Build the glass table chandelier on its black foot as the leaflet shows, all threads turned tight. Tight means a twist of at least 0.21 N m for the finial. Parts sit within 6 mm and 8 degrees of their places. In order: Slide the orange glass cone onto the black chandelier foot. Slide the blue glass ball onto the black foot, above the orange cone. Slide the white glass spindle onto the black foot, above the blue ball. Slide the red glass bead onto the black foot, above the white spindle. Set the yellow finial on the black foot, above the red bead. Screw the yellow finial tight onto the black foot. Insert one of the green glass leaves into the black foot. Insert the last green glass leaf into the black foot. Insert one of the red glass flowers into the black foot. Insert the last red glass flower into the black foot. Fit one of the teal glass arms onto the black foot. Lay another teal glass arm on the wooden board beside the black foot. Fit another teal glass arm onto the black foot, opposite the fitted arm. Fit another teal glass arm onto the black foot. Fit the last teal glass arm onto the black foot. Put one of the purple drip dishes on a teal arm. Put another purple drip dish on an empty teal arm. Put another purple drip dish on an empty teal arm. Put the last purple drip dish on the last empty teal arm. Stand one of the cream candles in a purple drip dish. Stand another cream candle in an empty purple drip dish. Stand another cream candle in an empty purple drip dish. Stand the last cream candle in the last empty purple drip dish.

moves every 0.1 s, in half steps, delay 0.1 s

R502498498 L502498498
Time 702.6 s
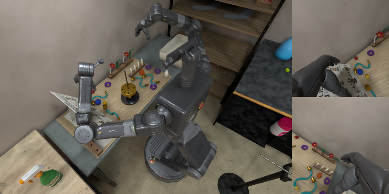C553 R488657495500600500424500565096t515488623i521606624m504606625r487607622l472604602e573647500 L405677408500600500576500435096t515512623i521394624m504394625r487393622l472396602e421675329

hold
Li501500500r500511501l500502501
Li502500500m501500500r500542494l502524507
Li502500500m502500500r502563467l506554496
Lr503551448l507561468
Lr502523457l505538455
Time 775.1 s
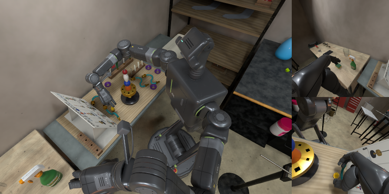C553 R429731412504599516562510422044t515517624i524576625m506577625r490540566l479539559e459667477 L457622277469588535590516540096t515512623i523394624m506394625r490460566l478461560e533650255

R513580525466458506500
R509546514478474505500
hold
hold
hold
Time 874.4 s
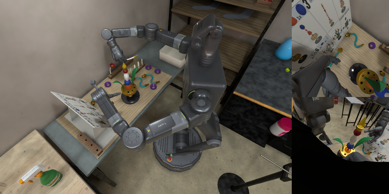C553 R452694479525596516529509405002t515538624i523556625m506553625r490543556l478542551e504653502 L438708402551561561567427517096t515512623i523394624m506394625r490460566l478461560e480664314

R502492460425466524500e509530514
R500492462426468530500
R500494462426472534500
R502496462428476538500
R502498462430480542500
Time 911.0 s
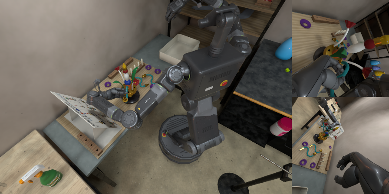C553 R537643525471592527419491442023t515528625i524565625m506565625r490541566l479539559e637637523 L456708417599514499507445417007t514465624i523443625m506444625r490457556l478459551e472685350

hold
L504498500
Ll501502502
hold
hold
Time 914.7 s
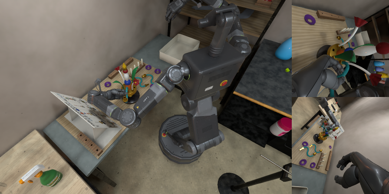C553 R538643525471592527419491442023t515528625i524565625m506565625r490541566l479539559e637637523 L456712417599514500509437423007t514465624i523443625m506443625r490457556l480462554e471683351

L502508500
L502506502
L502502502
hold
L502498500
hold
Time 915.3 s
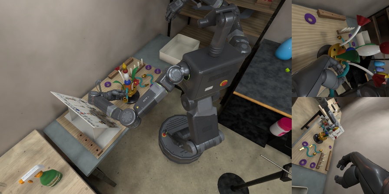C553 R538643525471592527419491442023t515528625i524565625m506565625r490541566l479539559e637637523 L456714417599514500509436423007t514465624i523443625m506443625r490457556l480462554e471684351

hold
L502504500e498494500
L502512502
L502514502
L502510502
hold
L502500500
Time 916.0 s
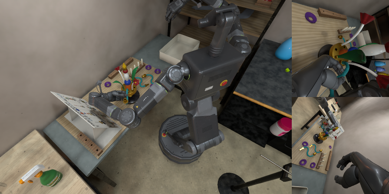C553 R537643525471592527419491442023t515528625i524565625m506565625r490541566l479539559e637637523 L456717417599514500509436423007t514465624i523443625m506443625r490457556l480462554e471684351

hold
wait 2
Lt502485495i499507497m500507497l499500500
Lt499500500i500501500m500501500l500500501
L500496502t500501500i500499500m500499500l501500500
L496496502t500501500i500498500m500498500l501500500
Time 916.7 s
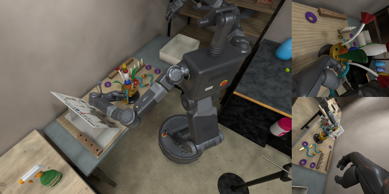C553 R538643525471592527419491442023t515528625i524565625m506565625r490541566l479539559e637637523 L456717417599514500509436423011t513468624i523443625m506442626r490457556l479462554e471684352

L482494501t501501500i500498500
L466494500t501502500i500497500m500498500
L454496502t501506500i500492500m500492500r500502503l500500501
L452502504i500493500r500503504l500500503
L460514508500510506500r500502506
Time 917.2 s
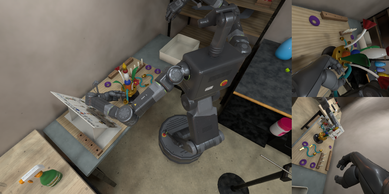C553 R538643525471592528419491442023t515528625i524565625m506565625r490541566l479539559e637637523 L448717418599514500509436423020t514471624i523436625m506436626r490458558l479462555e465681358

L471526511499522514500t501501500
L475530513499528518500l500500501e459470558
L477532511499528518500r500500502l500499501
L477528513499528518500r500500502
L479528515501530518500r500500502l500499501
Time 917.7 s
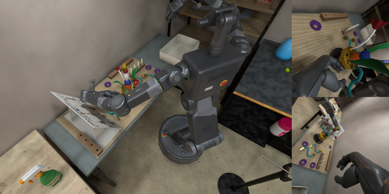C553 R538643525471592527419491442023t515528625i524565625m506565625r490541566l479539559e637637523 L439725419595525480501437423025t515474624i523433625m506433626r490460563l479462558e456677372

L481526517503530518500r500500502l500500501
L483520523503532518500r500500502l500500501
L484502539505536522500l500500501
L487476555509546526500e483488557
L493446566516556531500e480464547
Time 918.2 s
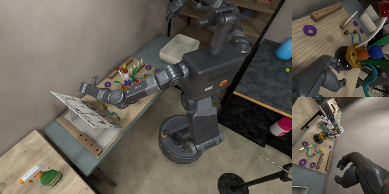C553 R537643525471592528419491442023t515528625i524565625m506565625r490541566l479539559e637637523 L433730425579542455488438422025t515474624i523433625m506433626r490460566l478461559e453681387

L494426570522566533500e480454543
L492420572526570533500e482454547
L484424569531570530500e485460551
L472428569535570526500e491468556
L467436564533564520500e493468560
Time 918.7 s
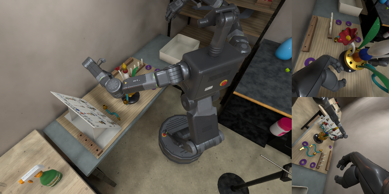C553 R538643526471592527419491442023t515528625i524565625m506565625r490541566l479539559e637637523 L427713443528570435458448426025t515473624i523433625m506433626r490460566l478461559e449671399

L461444560523544513500e497462566
L463454548514524507500e499458564
L479474527e500470542
L496488508e501490514
hold
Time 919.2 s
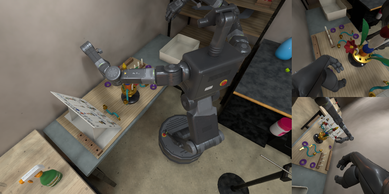C553 R537643526471592527419491442023t515528625i524565625m506565625r490541566l479539559e637637523 L418703455504581441442454433025t515473624i523433625m506433626r490460566l478461559e448663411

hold
hold
hold
hold
hold
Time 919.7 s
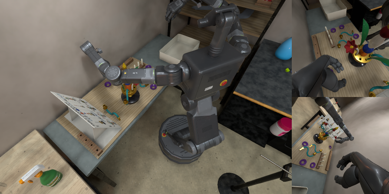C553 R537643525471592527419491442023t515528625i524565625m506565625r490541566l479539559e637637523 L418703455504581441442454433025t515473624i523433625m506433626r490460566l478461559e448663411

hold
hold
B498504500
B493513500
L502498496 B486526500
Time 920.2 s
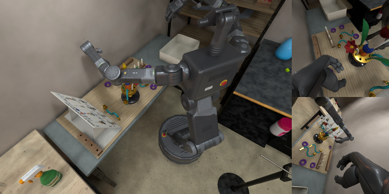C553 R537643525470592527419491443023t515528625i524565625m506565625r490541566l479539559e636637521 L417703454504581441442454433025t515473624i523433625m506433626r490460566l478461559e447663409

B480537500
B475545501
B472550501
B471552501
B472550500
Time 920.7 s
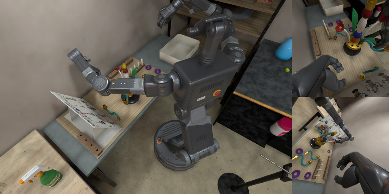C553 R518643501471592528419491442023t515528625i524565625m506565625r490541566l479539559e618636500 L399703431505581442442454432025t515473624i523433625m506433626r490460566l478461559e429663387

B475546500
B479539500
B484529501
B490517501
hold
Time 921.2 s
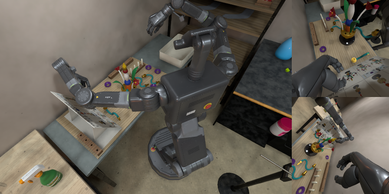C553 R504643485471592528419492442023t515528625i524565625m506565625r490541566l479539559e605637483 L385704414505581442442455432025t515473624i523433625m506433626r490460566l478461559e416663371

hold
hold
hold
hold
hold
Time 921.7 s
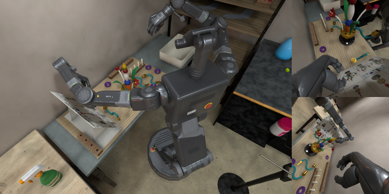C553 R505643486471592527419491442023t515528625i524565625m506565625r490541566l479539559e605637483 L386703415505581441442454433025t515473624i523433625m506433626r490460566l478461559e416663371

hold
hold
hold
hold
L542524494484504495500t500501500i500498500m500499499e500510494
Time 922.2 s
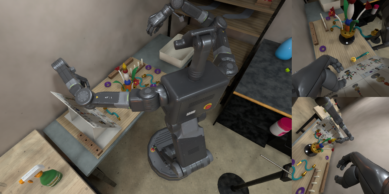C553 R505643486470592527419491442023t515528625i524565625m506565625r490541566l479539559e605637483 L387703415505580441442454433025t515474624i523433625m506433626r490460566l478461559e416663371

L579552486468510490500e500516492
L599568483457512488500m500499500e502514502
L599566487453512488500e505512522
L601568489450512489500e506514540
L601570489450514489500e512522547
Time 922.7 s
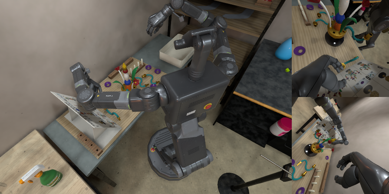C553 R505643486471592527419491442023t515528625i524565625m506565625r490541566l479539559e605637483 L409719411503554416431440459028t515474624i523432625m506432625r490460566l478461559e417667374

L597572485450514491500e515528557
L593576483452512492500e521534565
L583572484458510494500e525532563
L569562485468508496500e525524557
L543536490482504499500e516512537
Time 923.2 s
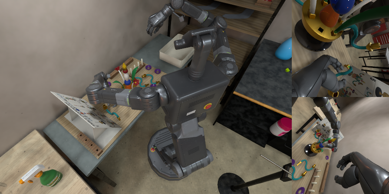C553 R505643486471592527419491442023t515528625i524565625m506565625r490541566l479539559e605637483 L431737406495515401424435494028t515474624i523431625m506432625r490460566l478461559e422674389

hold
hold
L500498498502500500500
hold
hold
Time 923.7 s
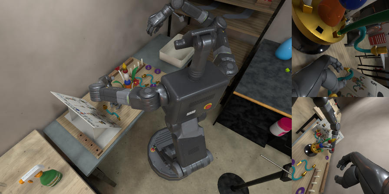C553 R505643486471592527419491442023t515528625i524565625m506565625r490541566l479539559e605637483 L432738406495514401424435494028t515474624i523431625m506432625r490460566l478461559e423675391

hold
L501500478
L500504456500500498500
L499506450
L498504458
L500500470
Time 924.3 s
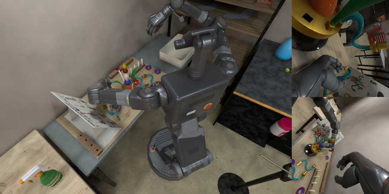C553 R505643486471592527419491442023t515528625i524565625m506565625r490541566l479539559e605637483 L431739398495514401424435494028t515474624i523431625m506432625r490460566l478461559e420674383

L501500480
L503498490
L502498494
hold
hold
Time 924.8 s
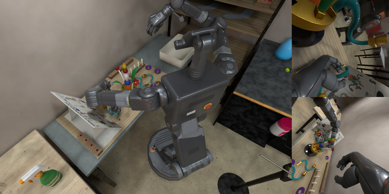C553 R505643486471592527419491442023t515528625i524565625m506565625r490541566l479539559e605637483 L431739395495514401424435494028t515474624i523431625m506432625r490460566l478461559e420674381

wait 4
L502498498
hold
hold
Lt500495500i500504500m500505500
hold
Li500504500m500505500
Lt500496500i500504500m500506500
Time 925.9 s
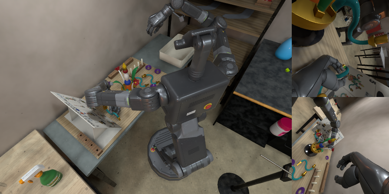C553 R505643486471592527419491442023t515528625i524565625m506565625r490541566l479539559e605637483 L431740395495514401424435494019t515470624i523435625m506437626r490460566l478461559e420674381

Li500504500m500505500
Lt500497500i500504500m500506500
Lt500496500i500504500m500501499
Lt500501500i500504500
Li500505500m500500499
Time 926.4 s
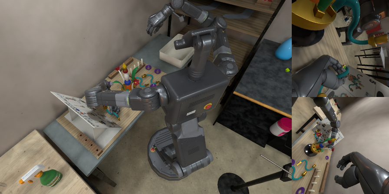C553 R505643486471592527419491442023t515528625i524565625m506565625r490541566l479539559e605637483 L431740395495514401424435494013t515468625i523441626m506440625r490460566l478461559e420674381

Lt501493498i500502499m500505498
Lt502480493i499506497m500510496r500500497l501499498
Lt504470488i498510495m499513494
Lt503470488i498513495m499514494r500500497l501499497
Lt503472488m499515493r500500497
